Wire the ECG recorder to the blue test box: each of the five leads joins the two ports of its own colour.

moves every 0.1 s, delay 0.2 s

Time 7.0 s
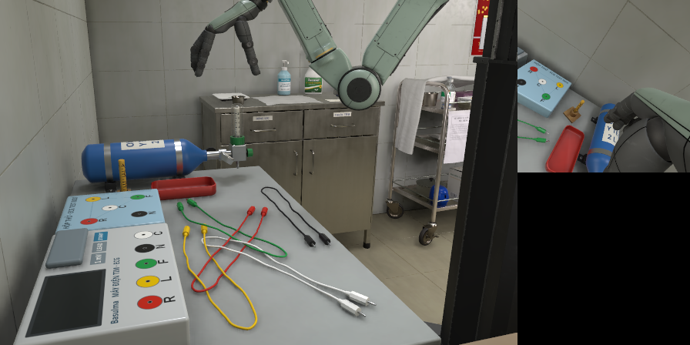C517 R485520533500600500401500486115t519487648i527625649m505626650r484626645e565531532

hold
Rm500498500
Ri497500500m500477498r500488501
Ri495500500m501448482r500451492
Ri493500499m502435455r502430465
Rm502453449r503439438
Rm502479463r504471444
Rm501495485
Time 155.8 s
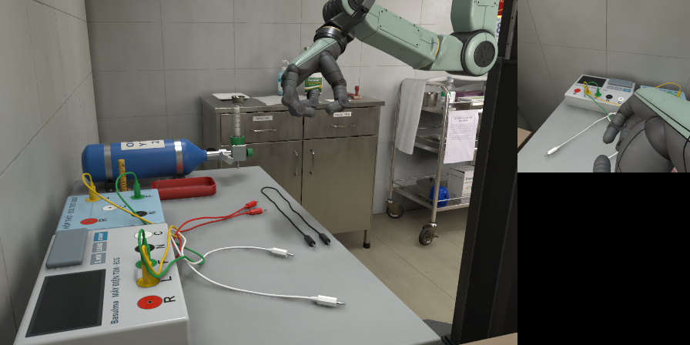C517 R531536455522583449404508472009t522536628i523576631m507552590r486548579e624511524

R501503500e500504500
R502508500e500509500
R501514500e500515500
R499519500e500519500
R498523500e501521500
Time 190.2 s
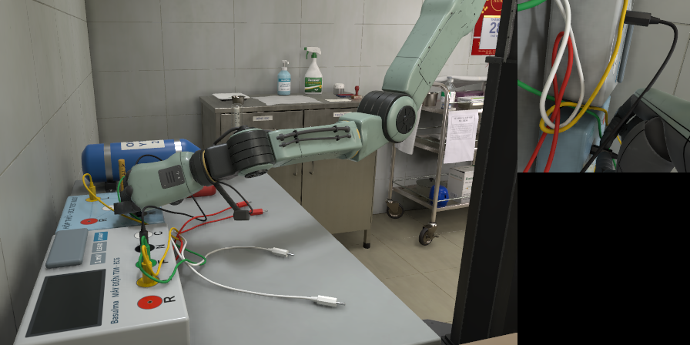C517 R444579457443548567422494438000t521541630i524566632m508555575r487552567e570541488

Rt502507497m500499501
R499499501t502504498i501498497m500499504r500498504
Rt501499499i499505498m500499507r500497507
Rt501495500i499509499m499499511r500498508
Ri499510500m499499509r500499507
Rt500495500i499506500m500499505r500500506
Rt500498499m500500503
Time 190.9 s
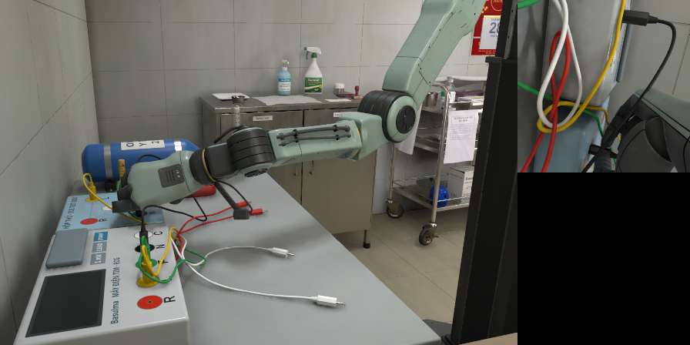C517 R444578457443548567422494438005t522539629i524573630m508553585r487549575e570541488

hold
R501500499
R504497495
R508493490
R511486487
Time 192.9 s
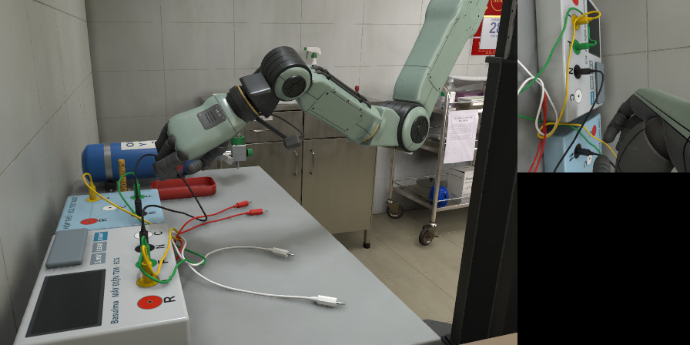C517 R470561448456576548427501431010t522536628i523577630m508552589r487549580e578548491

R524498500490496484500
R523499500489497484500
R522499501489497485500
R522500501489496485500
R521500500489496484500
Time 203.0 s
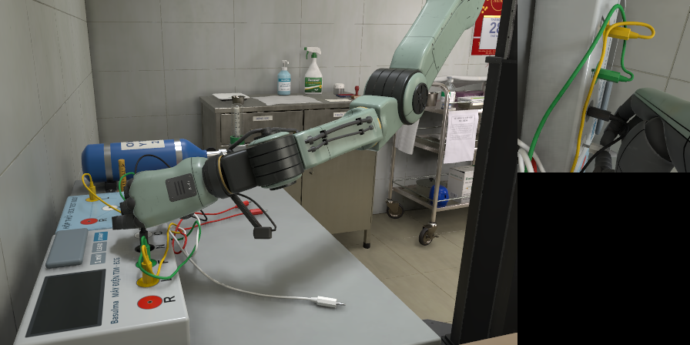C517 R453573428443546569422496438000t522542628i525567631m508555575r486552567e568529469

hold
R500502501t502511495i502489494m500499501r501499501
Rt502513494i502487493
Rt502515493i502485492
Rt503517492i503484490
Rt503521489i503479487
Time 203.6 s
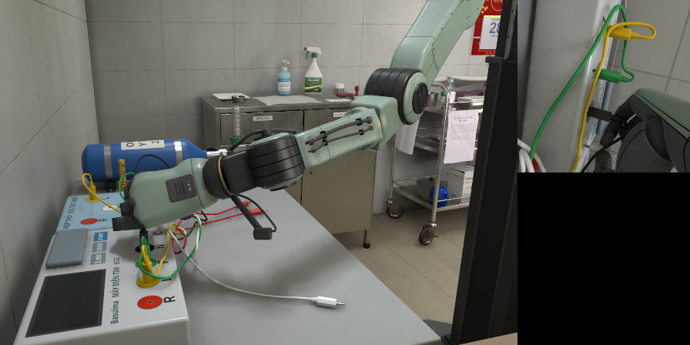C517 R453573428443546568422496438000t522542628i525567631m508554576r487551567e568529469

Rt504525485i503475482
hold
R500503500t505526484
R499505500t504524486i505477484
R500507500499500500500t505526484i506475482
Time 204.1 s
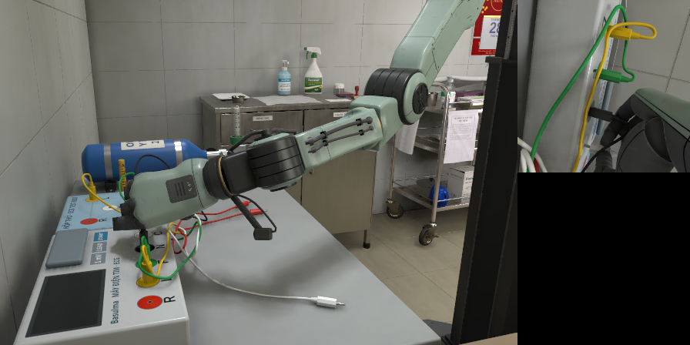C517 R453574428443546569422496438000t521543629i525567632m508554576r487551568e568528469

R500507501
R501509501
R501510501500500499500
R502511501
R502511501
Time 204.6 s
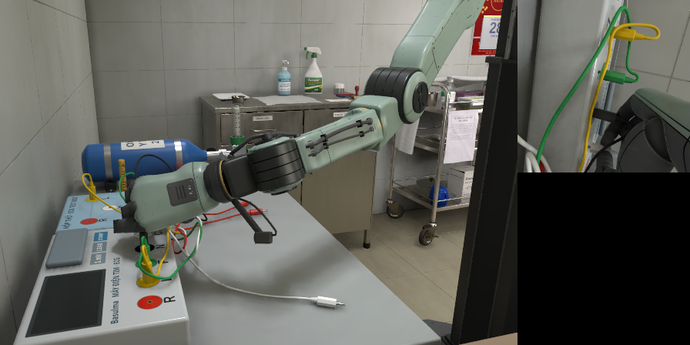C517 R454575428443546568422495438000t520543628i524568632m508554576r487551568e568528469

R502512501
R501514501
R501514501
hold
hold
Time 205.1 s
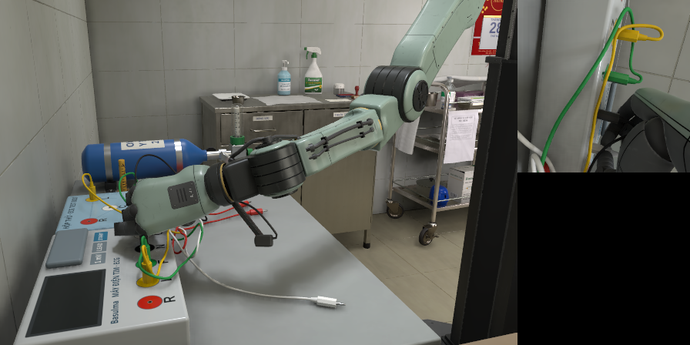C517 R454576428443547568422494438000t519543628i524568632m508554576r487551568e567527468

R499507501t506522488i505477485m500501499r500501499
R498501501t506518491i504480488
R498498501t505514494i503484491
R498497500t504510495i502488493
R499497500t503509496i501490494
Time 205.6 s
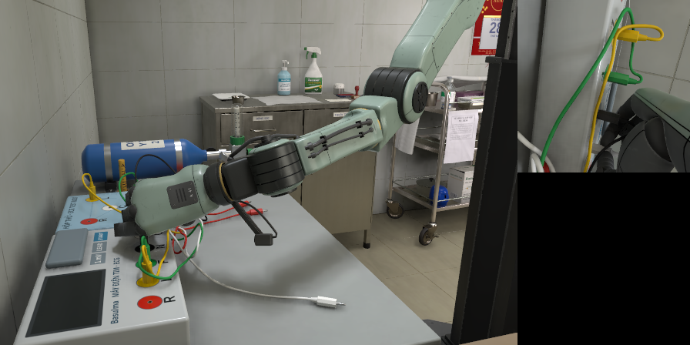C517 R453576428443547568422495438000t520543629i525567632m508555575r487552567e568529469

Rt502508497i500492495
Rt502507497i502493496
Ri501493496
Rt501506497i501494496m500500501r500499501
Rt501503498i500498497m500499504r500498503
Rt501498499i500505499m500499507r500498506
Rt500495500i499509499m500499511r500497510
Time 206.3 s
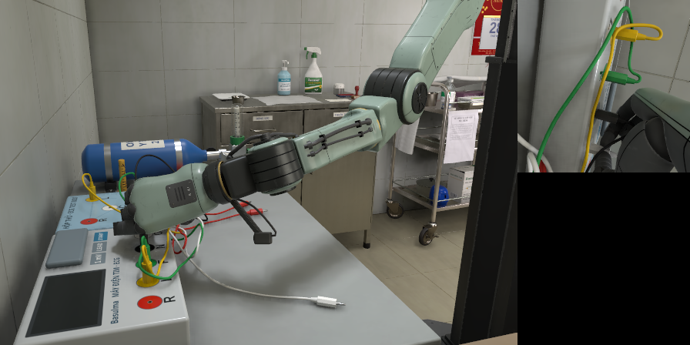C517 R453576428443547568422496438000t522541629i525567631m508554575r487552567e568528469

Rt500495500i499510500m500499506r500498510
Rt500496500i499506500m500500503
Rm500500503
Rm500500505
Rt500501500
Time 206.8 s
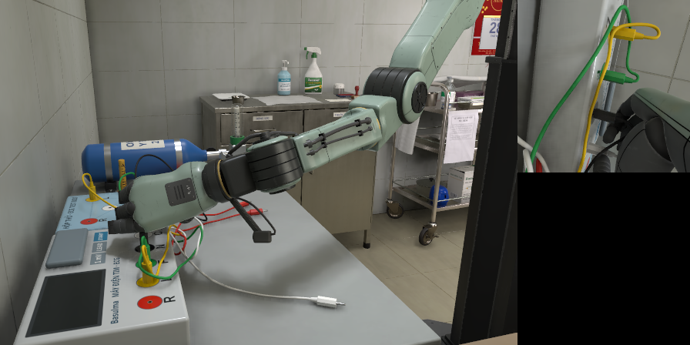C517 R453575428443547568422496438010t522536629i524577630m508553585r487548579e568528469

R500496501m500500502
R500490501
R500477500
R501468500
R501477500t500499500
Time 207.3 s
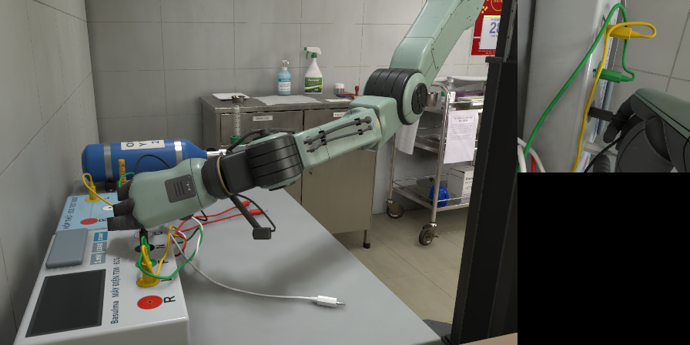C517 R453572428443547568422496438009t522537629i523577630m508553590r487548580e568530470

R500493500
hold
hold
R504490499
R509480498499499499500
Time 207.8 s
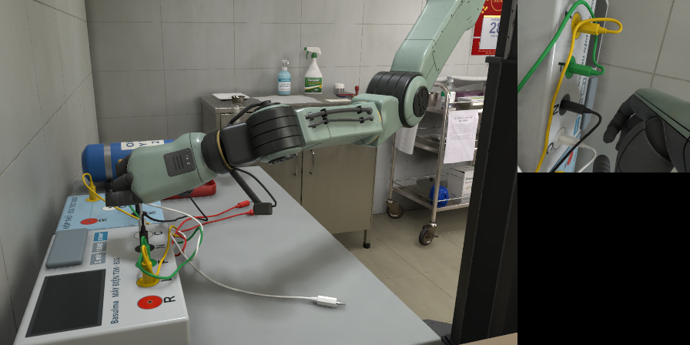C517 R453564428444547568422496438010t522536629i523577630m508553590r487548580e569530470

R518476495497498495500
R525477494495497492500
R531484491493496489500
R536493490492496486500
R536496490491496485500
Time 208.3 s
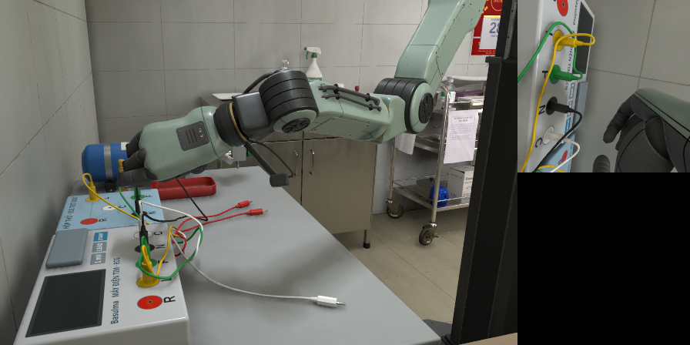C517 R462554425445556562424498435010t522536629i523577630m508553590r487548580e574535472

R533498491491496485500
R530498492491495485500
R529499493491495484500
R527499493491496484500
R526498493491496485500
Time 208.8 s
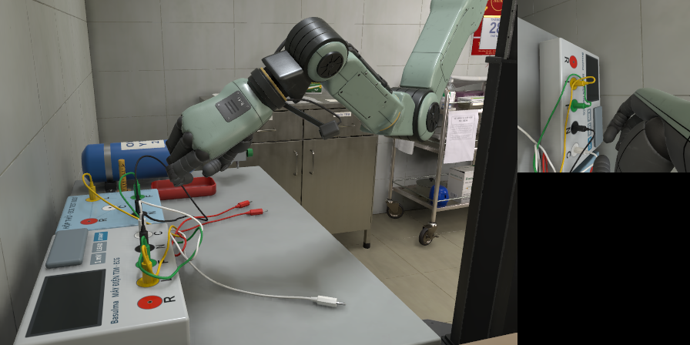C517 R481553419458578546432506427010t522536629i523577630m508553590r487548580e577539475

R526498494491496485500
R526499494491495484500
R524500494491495484500
R524501494491496484500
R524503493491496484500
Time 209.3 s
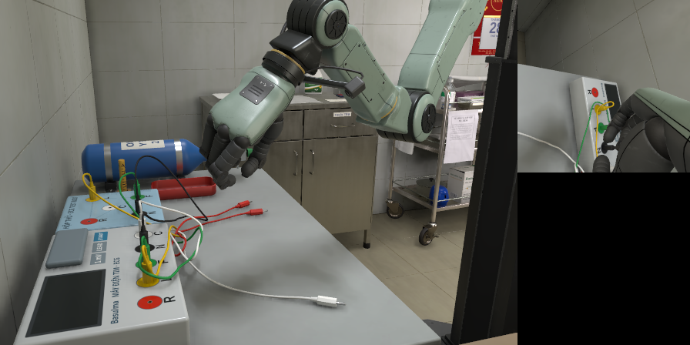C517 R497553414478594528442511419010t522536629i523577630m508553590r487548580e575539477

R523505493490495485500
R523509494490495484500
R523512495491496484500
R521516495491496484500
R519520495491495484500
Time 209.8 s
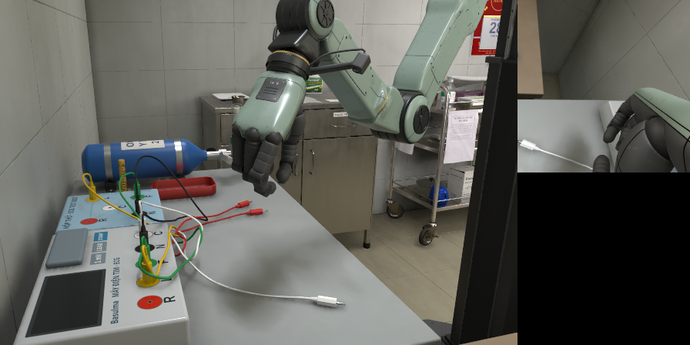C517 R511556410504599510453511412010t522536629i523577630m508553590r487548580e574541482

R517525496491495485500
R515529496490495485500
R513532497490495485500
R511535498491496485500
R510540497491496485500
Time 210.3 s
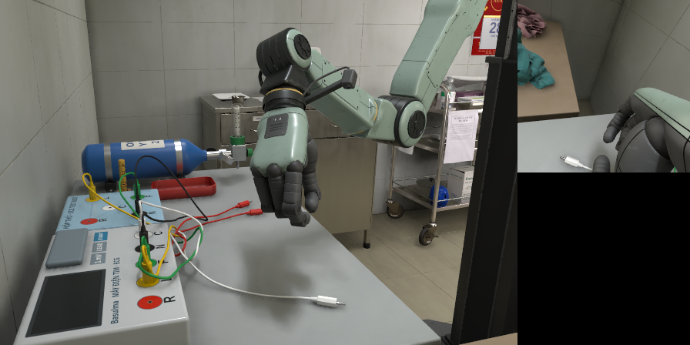C517 R522569407532595495465507407010t522536629i523577630m508553590r487548580e575545488

R508542497491496487500
R506537499494497491500
R503527500497499495500
R501514500498500498500
hold
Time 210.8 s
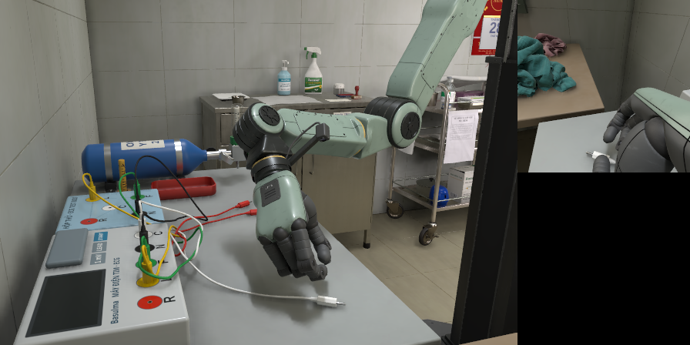C517 R528589405553584486473501404010t522536629i523577630m508553590r487548580e573545491

hold
hold
R498506493500502500500
R497511487500504500500
R498514490
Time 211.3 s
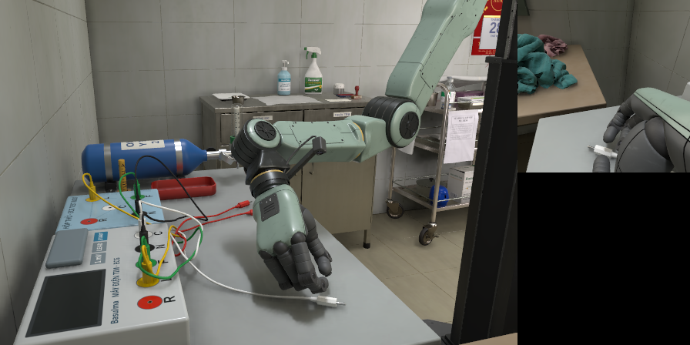C517 R528591405554583484472499404010t522536629i523577630m508553590r487548580e573544491

R499515497
R500513500
R500509501
hold
hold
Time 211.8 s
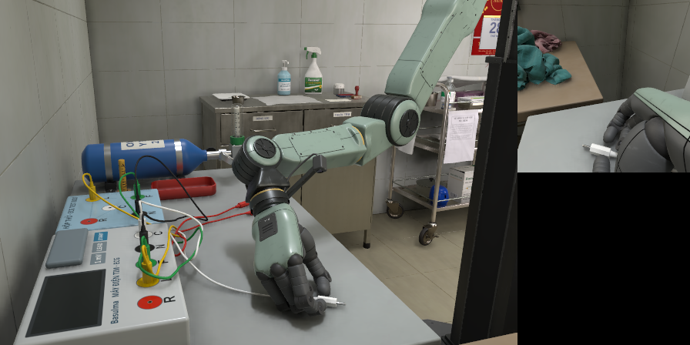C517 R527598401553583482470499405010t522536629i523577630m508553590r487548579e572543489

hold
Rt500503500i501497500
Rt500505500i501495500
hold
Ri500495500
